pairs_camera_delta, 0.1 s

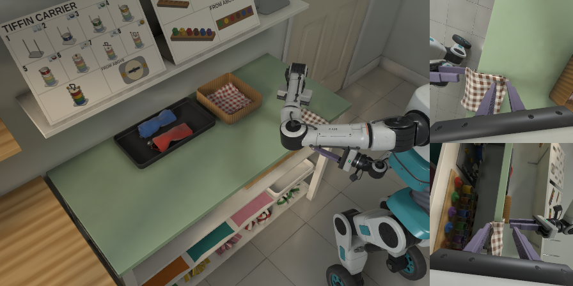R 428 -4 1577, -83 -42 37, 0 -67 -74, 64. L 324 -104 1598, 6 63 77, -92 -26 28, 29. Base. Camera 1942, 0 -67 -74

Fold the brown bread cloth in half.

R: position x=+0 y=+0 z=+0 | L: position x=+3 y=+2 z=+5 rotation rx=-1.3 ry=+4.1 rz=+7.1 | base forward=+0 left=+0 turn_left=+0.0
